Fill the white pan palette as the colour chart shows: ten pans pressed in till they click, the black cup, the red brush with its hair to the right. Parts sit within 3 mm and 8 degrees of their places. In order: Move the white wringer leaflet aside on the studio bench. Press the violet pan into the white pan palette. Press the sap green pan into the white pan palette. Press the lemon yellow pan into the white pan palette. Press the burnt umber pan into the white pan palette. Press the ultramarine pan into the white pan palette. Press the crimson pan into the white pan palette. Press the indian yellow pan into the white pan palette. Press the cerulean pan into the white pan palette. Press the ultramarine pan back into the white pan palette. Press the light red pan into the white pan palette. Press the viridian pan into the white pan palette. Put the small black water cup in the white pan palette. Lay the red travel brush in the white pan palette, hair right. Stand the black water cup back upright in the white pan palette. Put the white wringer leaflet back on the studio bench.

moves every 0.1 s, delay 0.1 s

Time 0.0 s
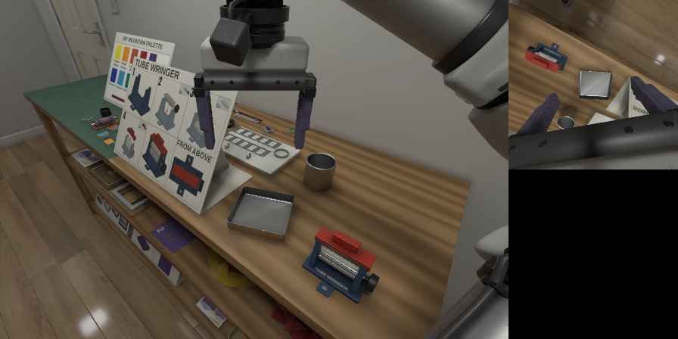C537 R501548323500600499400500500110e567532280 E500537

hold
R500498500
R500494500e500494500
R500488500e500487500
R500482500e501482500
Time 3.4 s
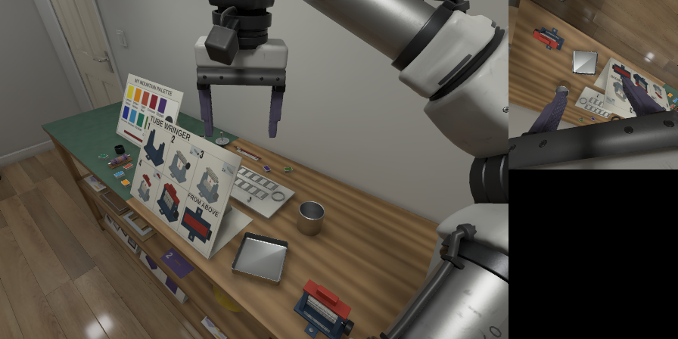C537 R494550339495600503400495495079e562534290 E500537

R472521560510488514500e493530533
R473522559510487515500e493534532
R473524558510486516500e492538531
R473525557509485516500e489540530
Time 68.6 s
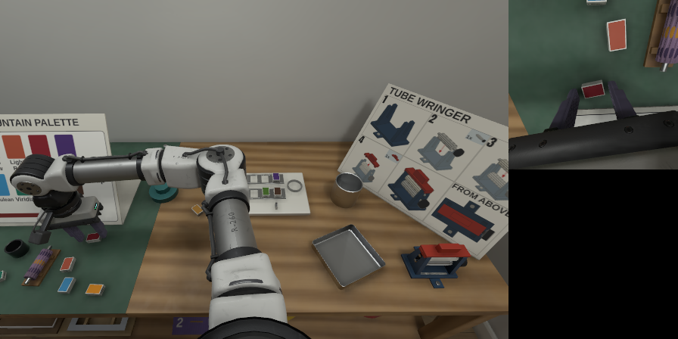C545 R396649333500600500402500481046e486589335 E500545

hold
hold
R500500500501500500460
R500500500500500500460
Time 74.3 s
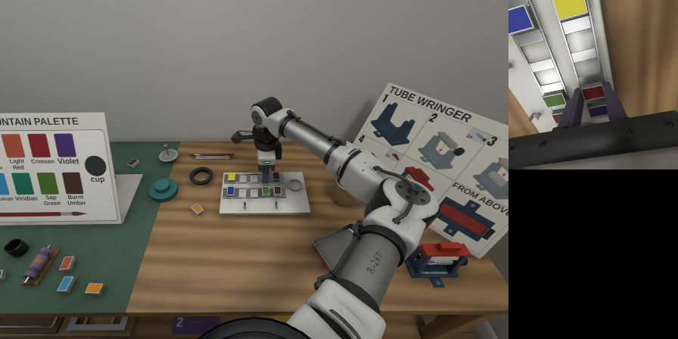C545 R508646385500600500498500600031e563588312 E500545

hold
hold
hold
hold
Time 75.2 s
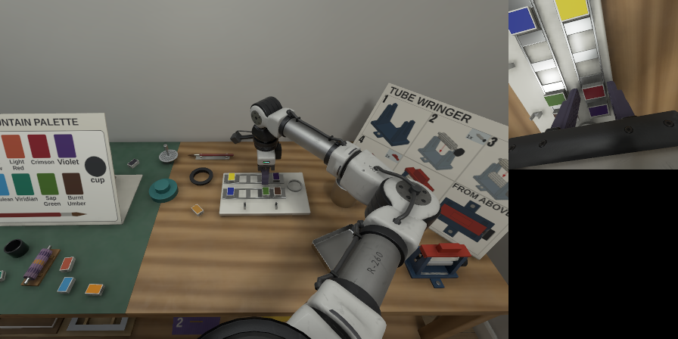C545 R508645384500600500497500600043e563589312 E500545

R471483476500490500500e500492501
R460489468500486500500e498496502
R455495462500483500500e496500504
R453498460500481500500e491500508
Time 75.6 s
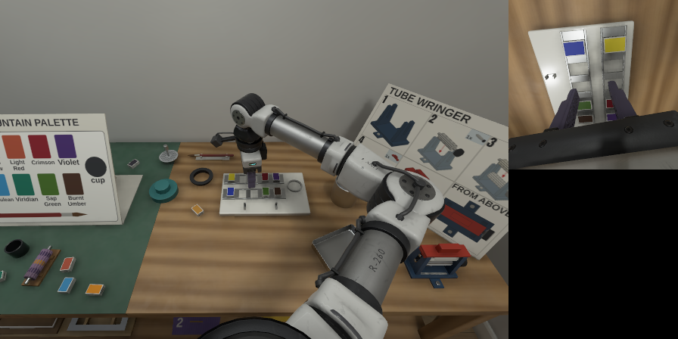C545 R495638373500600500481500598046e563585312 E500545

R453501460499479500500e487501511
R452499461499478500500e483500514
R452501460499477500500e482501515
R453500460500476501500e478501516
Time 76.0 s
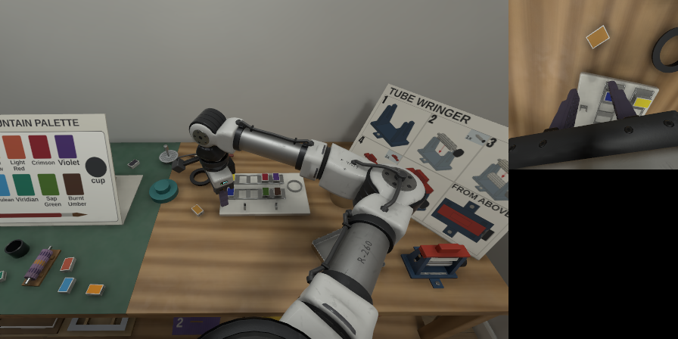C545 R475638355501600500452500588046e558584317 E500545

R453500461500476501500e473500518
R452500460499476500500
R452501460499475500500
R453500460500476500500
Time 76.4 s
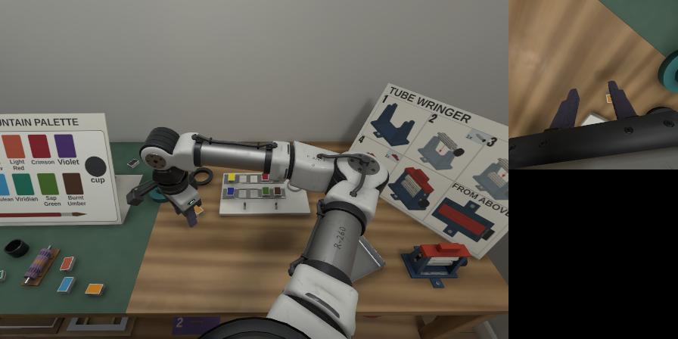C545 R455638338500600500424500565046e546584325 E500545

R453500460500477500500e456498519
R453500460500477500500e451498517
R453500460499478501500e447499514
R453500460499480501500e445500511
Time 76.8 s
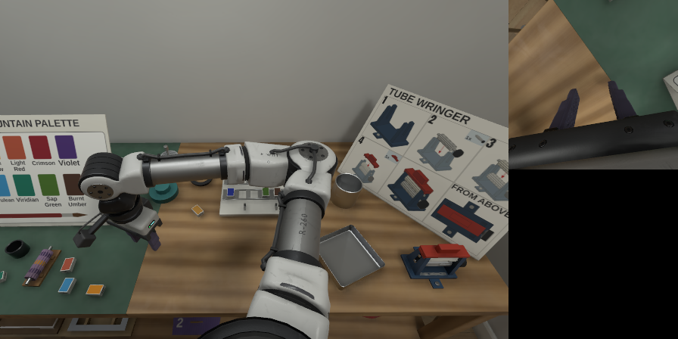C545 R435639321500600501406500534046e527585333 E500545

R454501461500482500500e442501508
R457502463500484500500e447500505
R463505468500487501500e455503501
R475507479500492501500e469502499
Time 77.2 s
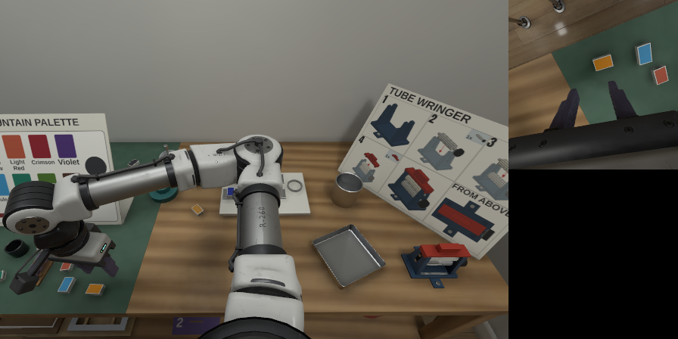C545 R416638305500600500400500509046e503584337 E500545

R487510489500496500500e484504499
R495508496500498500500
hold
hold
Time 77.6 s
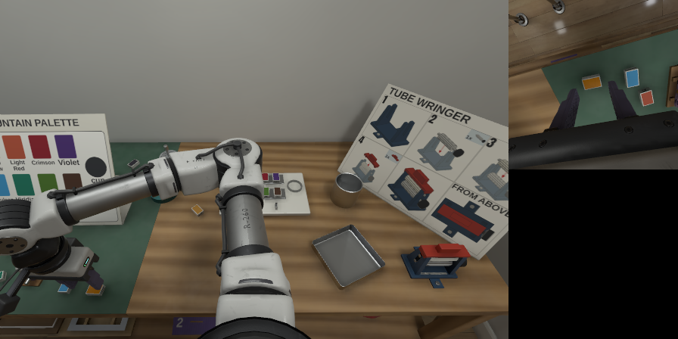C545 R411642300500600500400500503046e494586336 E500545

hold
R501508500
R502515500
R502517500
R501515500
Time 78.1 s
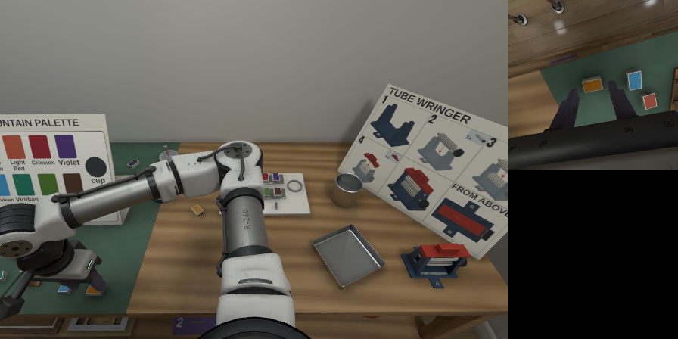C545 R411645300500600500400500503046e494588336 E500545

R501512501
R500508501
R500504500
hold
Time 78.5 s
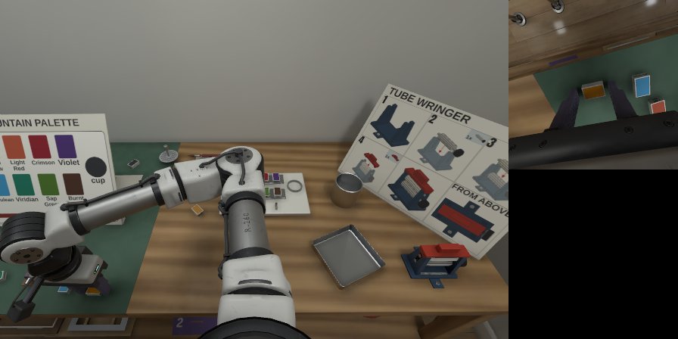C545 R412650300500600500400500503046e495591336 E500545

R500500500
R500500500500500500460
R500500500500500500460
R500500500500500500460
R500500500500500500461
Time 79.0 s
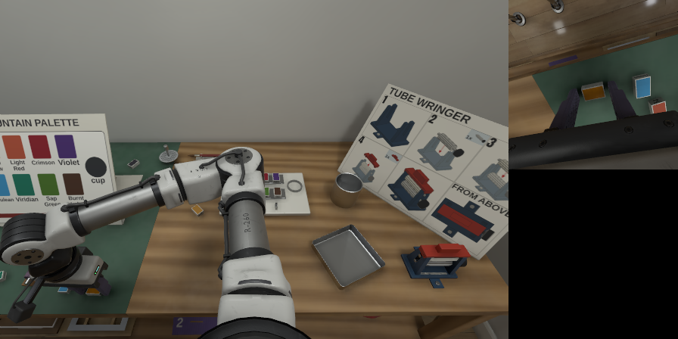C545 R412651300500600500400500503039e495591336 E500545

hold
hold
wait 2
R500489501
R503478503500501500500e504486502
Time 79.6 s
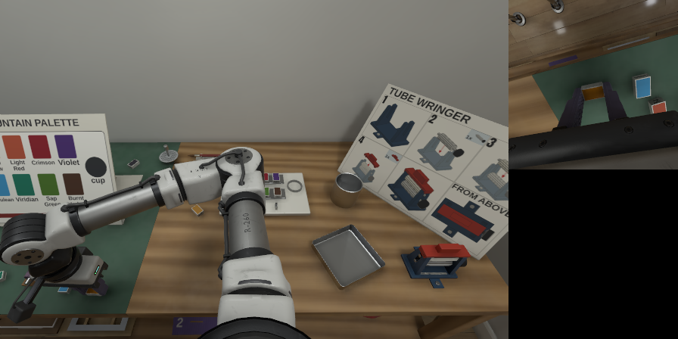C545 R412650300500600500400500503031e495591336 E500545

R513472513500506500500
R524472525499512500500
R534479536499517500500
R541490542500520500500e553494496
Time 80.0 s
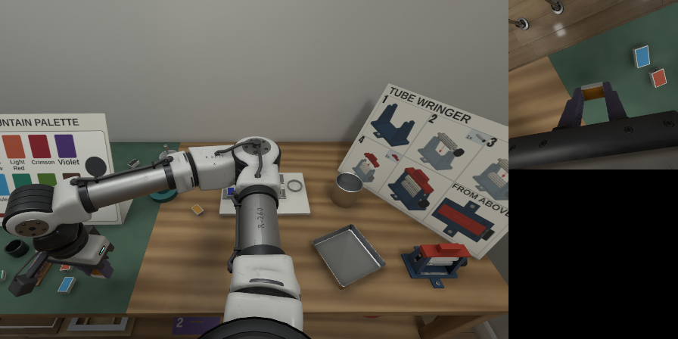C545 R419639308499600500401500515031e502585337 E500545

R544497545500522500500
R544499546500524500500
R543500546500525499500
R543500545500526499500e543497486
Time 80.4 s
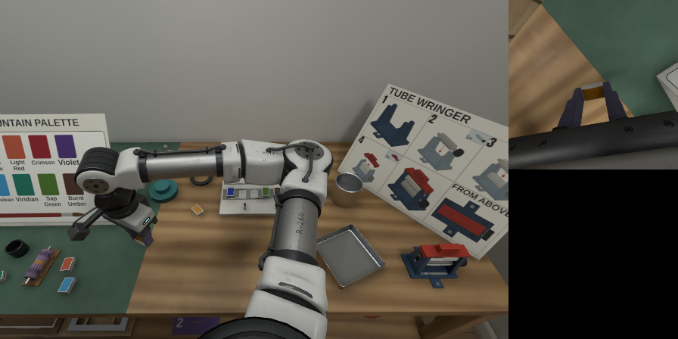C545 R437637327499600500412499547031e525585334 E500545

R544500544500527500500
R544500545501527500500
R544500545500527500500
R544500545500526499500e525500486
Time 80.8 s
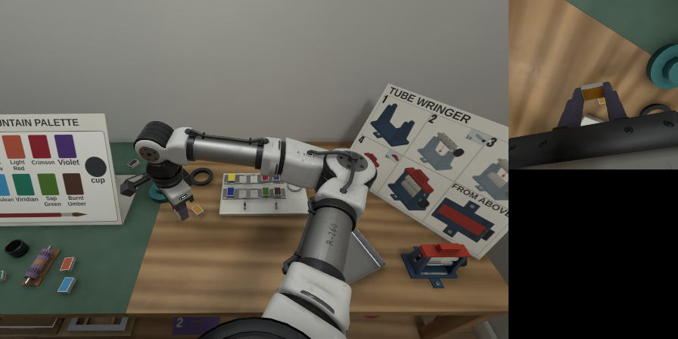C545 R455637346499600500437500578031e542585327 E500545

R543500545500525499500e520498488
R543501545501525500500e516497490
R544501545501523500500e514499491
R543501544501521500500e509499494
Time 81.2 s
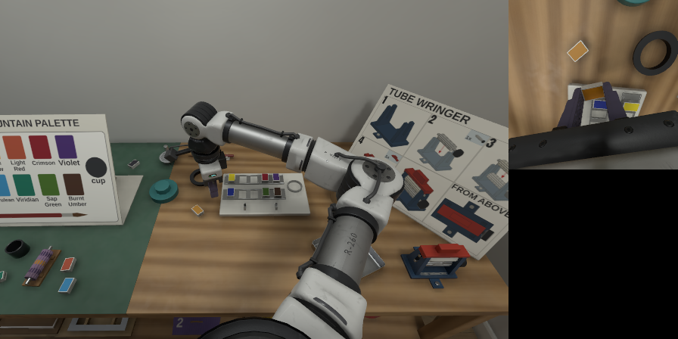C545 R474638366500600500471500596031e551585322 E500545

R539503540500518500500e506498496
R534508534500515500500
R522512523501510499500
R511514512501505499500
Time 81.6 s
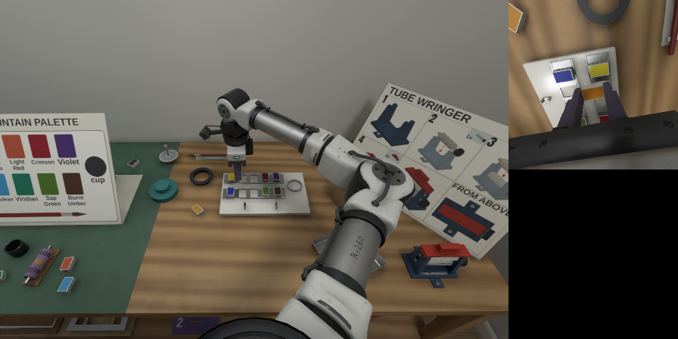C545 R489639382499600499496501600031e554584319 E500545

R503510504
hold
hold
hold
R500502500
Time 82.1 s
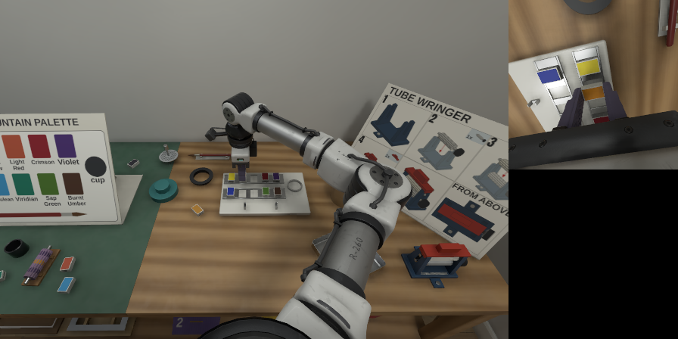C545 R491643384500600500498500600031e554586319 E500545

R500505500500501500500
R500507500
R500507500
R500507500
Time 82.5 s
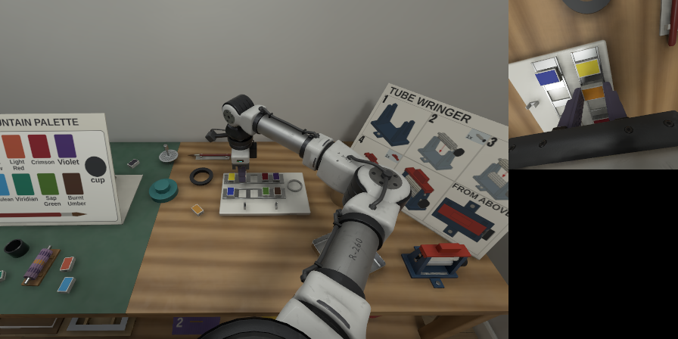C545 R491645384500600500499500600031e554587319 E500545

R500507500
R500507500
R500509500
R500510500
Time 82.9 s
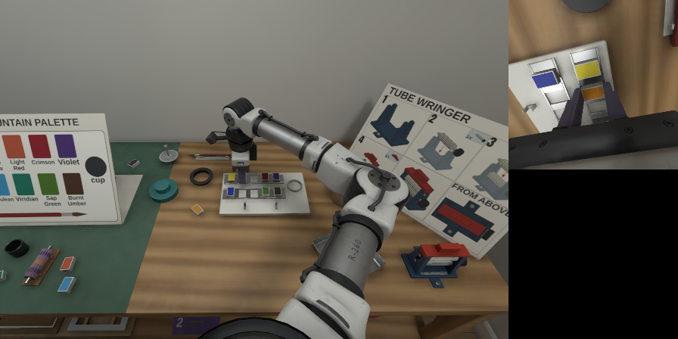C545 R491646384500600500499500600031e554589320 E500545

hold
hold
R500506500
R500503500500500500512
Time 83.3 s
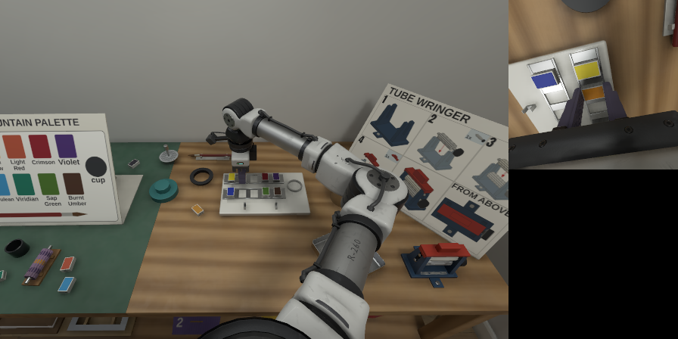C545 R491647384500600500499500600031e554589320 E500545

R500502500
hold
hold
hold
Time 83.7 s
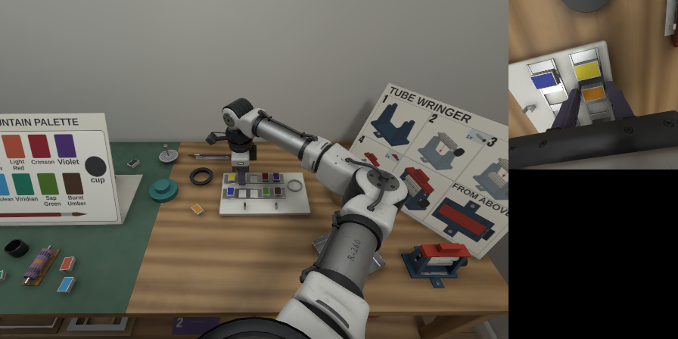C545 R491647384500600500499500600043e554589319 E500545

hold
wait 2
R498490498500499500500e501492500
R494480494500498500494e500488501
R480478484500493500500e497489503
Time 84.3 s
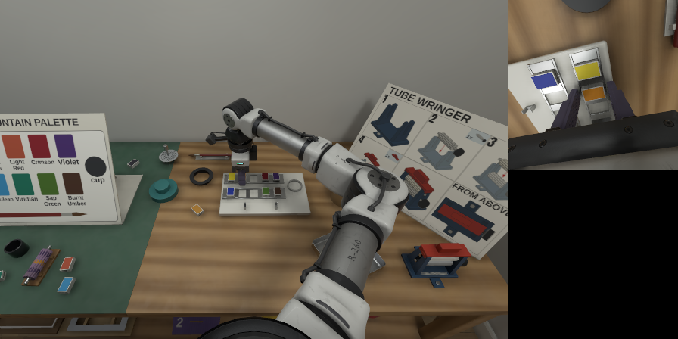C545 R490646384500600500498500600043e554588319 E500545

R465483472500488501500e494493505
R455490464500483500500e489496508
R451495460499480500500e485499510
R449499458499478500500e481501512
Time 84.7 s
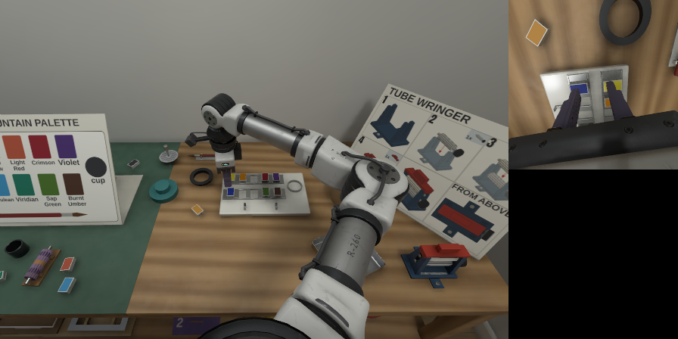C545 R478639373500600501482499598037e552585321 E500545

R449500458499476500500e477499514
R449500458500475500500
R448500458500474500500
R448500458499473501500
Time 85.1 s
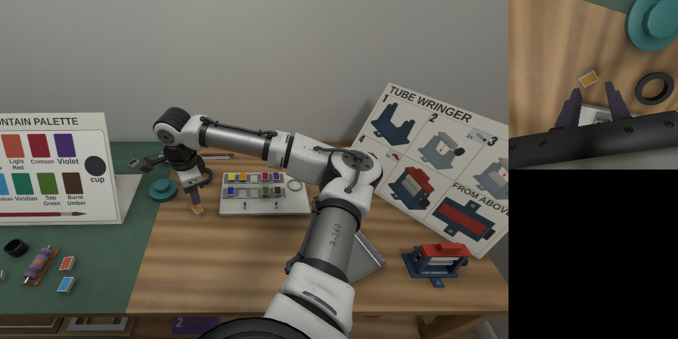C545 R456637355500600500449500586037e542583327 E500545

R449500458499473500500e461500515
R449500458500473500500e457497514
R448500457500474500500e451496513
R448501457500474500500e447500510
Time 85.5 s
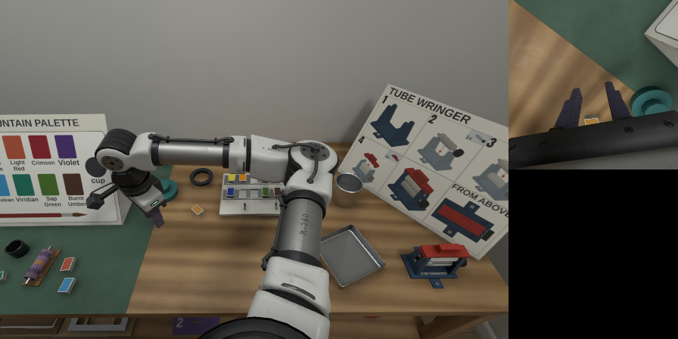C545 R435638337500600500420500559037e525585334 E500545

R449499458500475500500e447499507
R449499458499477501500e445499503
R450502458499479501500e442500499
R452502461500481501500
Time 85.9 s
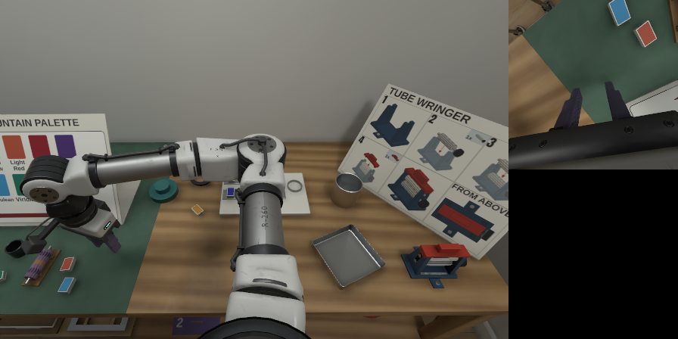C545 R413638318500600500403500526037e501584337 E500545

R458504465500484500500
R471508475500490500500
R485512487500495500500
R494509496500498501500
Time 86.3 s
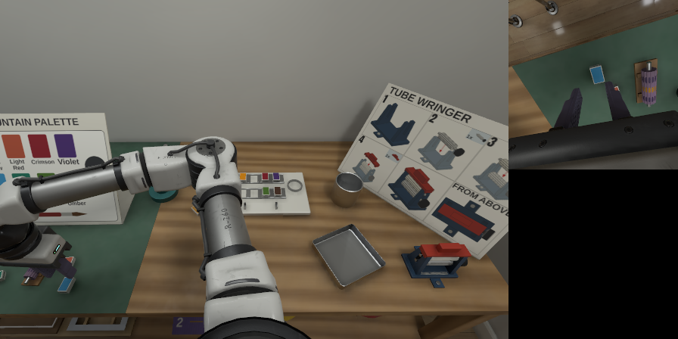C545 R396639304501600500400501503037e481584335 E500545

hold
R500500499
hold
R500501500
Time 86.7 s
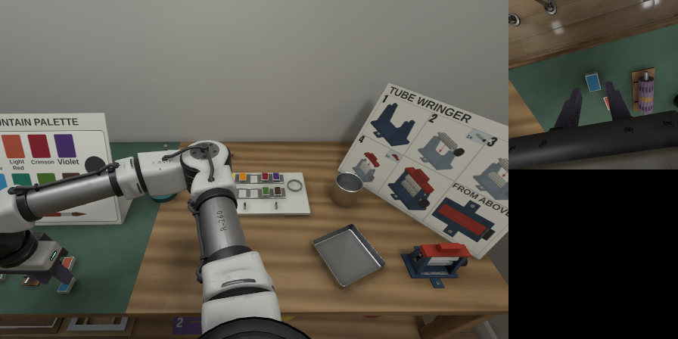C545 R394642303500600500400500502037e479585334 E500545

R500508500
R500515500500499500500
R500516501
R500514501e501502500
